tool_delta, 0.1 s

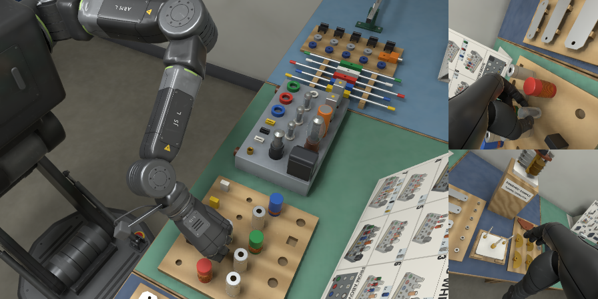R -328 560 99, 0 100 0, 72 0 -70, 96, tips 15 -12 123, 21 106 124, 4 106 125, -13 107 122, -28 104 102. L -23 769 378, 26 94 23, -67 0 74, 7, tips 16 -31 124, 16 -61 125, 6 -44 67, -10 -40 59, -21 -39 53. Base. Camera 807, 0 77 64, 100 1 0

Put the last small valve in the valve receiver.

R500500500500500500500 L499500497500500500493t501490497i500509497m500500497r500499498l500499498
